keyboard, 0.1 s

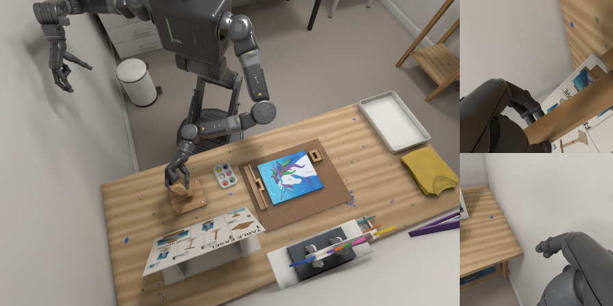R -582 744 674, 41 90 -16, -45 4 -89, 96, tips 15 -12 123, 23 106 124, 6 106 125, -10 40 66, -22 39 60. L -197 948 296, 33 25 -91, 94 1 34, 26, tips 14 -25 124, 23 -66 125, 5 -66 125, -10 -43 56, -22 -42 51. Base. Camera 1145, -1 90 43, 100 1 0

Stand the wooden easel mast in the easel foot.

L> f5 w2 x15
